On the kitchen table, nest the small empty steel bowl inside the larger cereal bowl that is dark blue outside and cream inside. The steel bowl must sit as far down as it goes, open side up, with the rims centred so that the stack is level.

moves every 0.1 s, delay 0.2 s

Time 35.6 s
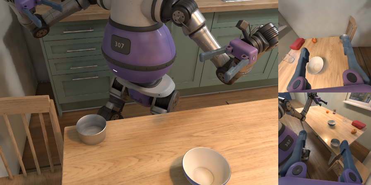C538 R421582469585531457450519415100e373624547 L556595404413526458456498590100e603645476

hold
L494503501501499500500
L483506502502498499500
L472511503503497498500
L463515504504496497492
L457517505504495496500
L455519505505494496491
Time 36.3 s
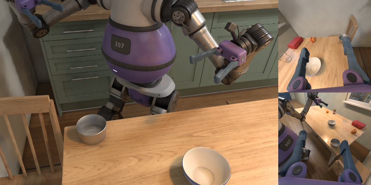C538 R421582469585531457450519416100e373624547 L546599405415529456453496588096e603646477

L454520505506494496500
L454520505506493496489
L455521504507493495500
L456522504507493495489
L456523503507493495500e493488472
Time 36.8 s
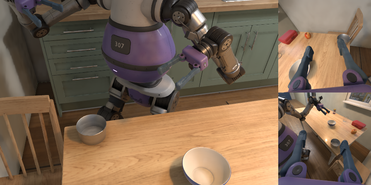C538 R422582469585531457450519416100e373624547 L521610407424541450442491581073e604644476

L456523503506493495490e484491467
L457524502506493495500e475497466
L457527501507493496491
L458528499507493496500
L459530499506493496496
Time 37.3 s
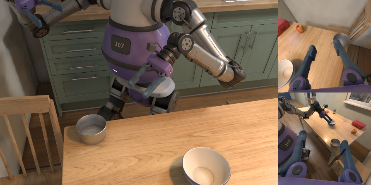C538 R422582469585531457450519416100e373624547 L498623409435554447431488572048e598639460

L461532498505494496500
L464534496505495496500
L471533494504496497500
L478531493
L486524493501499499500
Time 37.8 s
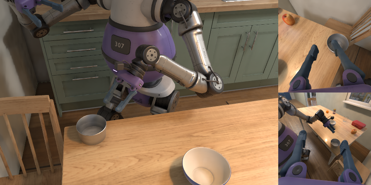C538 R421582469585531457450519416100e373624547 L476640408445564446423486562040e574647452

L493516495
L497509497
L499504499
hold
L500500500
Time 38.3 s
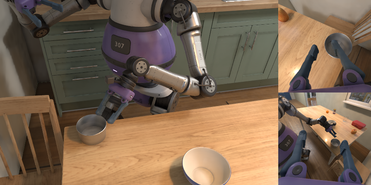C538 R421582469585531457450519416100e373624547 L471650405447566446422486561040e568651454

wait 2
L497511496
L493523493500500500491
L493528493
L495528495500500501490
L497522497
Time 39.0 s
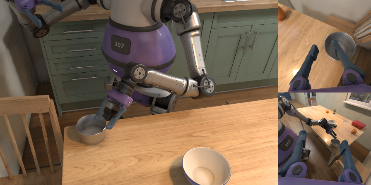C538 R421582469585531457450519416100e373624547 L469656403447566446422486561040e568652455

L499514499
L500507500
hold
hold
L500500500500500499470
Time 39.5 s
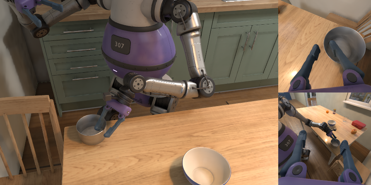C538 R422582469585531457450519415100e373624547 L468665402446565446422486561030e568654458

hold
hold
hold
hold
hold
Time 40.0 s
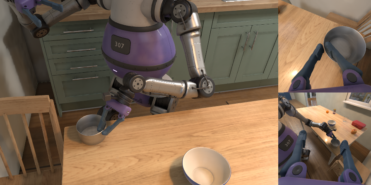C538 R421582469585531457450519416100e373624547 L468665402447566446422486561002e568654458

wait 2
L500488500
L502476499
L506468497
L509466496
L511471495
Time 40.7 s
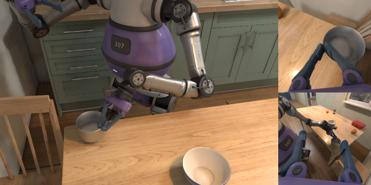C538 R421582469585531457450519415100e373624547 L469658402447566446422487561002e568653456

L510481495
L505491497
hold
L500499500
L500500500500500501500
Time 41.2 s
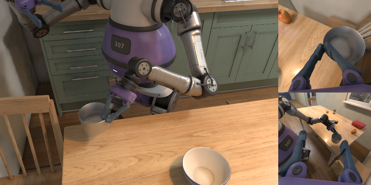C538 R422582469585531457450519416100e373624547 L473647400447566446422487561002e569649452

hold
hold
L510495497500498500500
L521489493500495500500
L531486489500491500500
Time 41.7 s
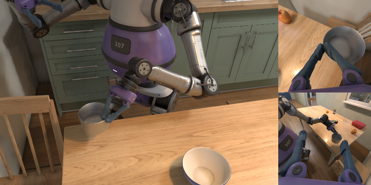C538 R421582469585531457450519415100e373624547 L473647399447565446421486560002e569649452

L539486486500488500500
L544487485500486500500
L546489484500485499500
L547492483500484499500
L548494483500483500500
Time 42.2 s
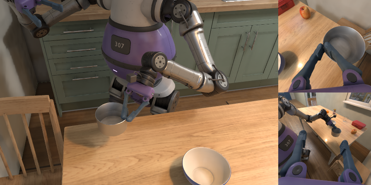C538 R421582469585531457450519415100e373624547 L493640393459565436411486543002e579645452

L548496484500483500500
L548497484500483499500
L549499484500483499500
L548501484500484499500e514498510
L548503484500485499500
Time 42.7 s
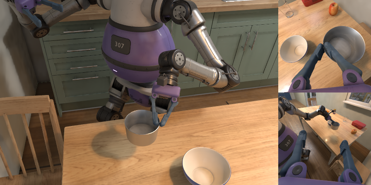C538 R421582469585531457450519415100e373624547 L519637383481565427402487514002e591641456

L546505484500486500500
L540506487500489500500
L532505490500493499500
L521504493
L512503496499499500500
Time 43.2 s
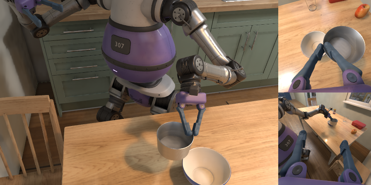C538 R422582469585531457450519415100e373624547 L544640375500566425401488490002e599639462

L507502498
hold
hold
L500500500
hold
hold
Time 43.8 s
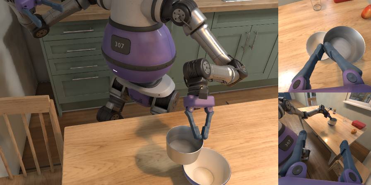C538 R421582469585531457450519415100e373624547 L549641374501565424401488488002e601639465

L511500495
L524501489
L535506485
L539513483
L531524487
L518533493500499500500
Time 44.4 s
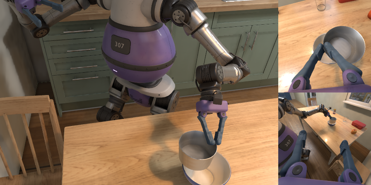C538 R421582469585531457450519416100e373624547 L563644367501565424401488488002e606638469

L508531497
L502524499
L500515500
L499508501
hold
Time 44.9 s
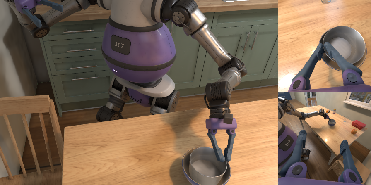C538 R422582469585531457450519416100e373624547 L568658365502565424402488487002e605642474

L500501500
hold
hold
L500500500500500500510
L500500500500500500508
hold
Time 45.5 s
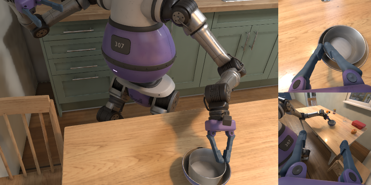C538 R421582469585531457450519415100e373624547 L568659365501565424402488487002e604643475

hold
L501496500
L501489501
L499478503500500500514
L498468506
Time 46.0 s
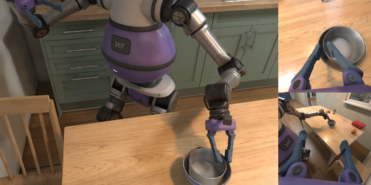C538 R421582469585531457450519416100e373624547 L568658365502565424402488487014e605643475

L499462511500500500540
L498461518500500500540
L497464523500500500540
L497471525500500500534
L497479523
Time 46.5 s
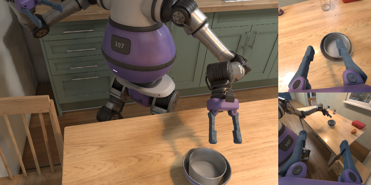C538 R421582469585531457450519415100e373624547 L567637373501565424402487487082e608638473

L498486518
L499493511
L499498504
hold
L500500500
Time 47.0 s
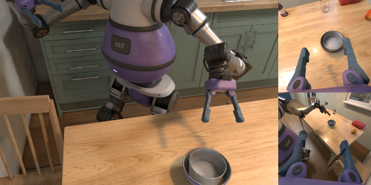C538 R421582469585531457450519415100e373624547 L566630381501565424402487487100e609638474

hold
hold
hold
hold
hold
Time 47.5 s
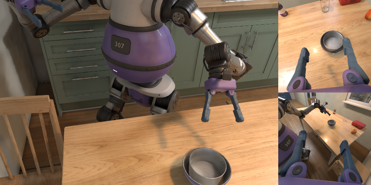C538 R422582469585531457450519415100e373624547 L566630381501565424402487487100e609637474

hold
hold
hold
hold
hold
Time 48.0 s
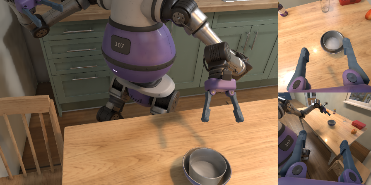C538 R422582469585531457450519415100e373624547 L566630381501565424402487487100e609637474

done
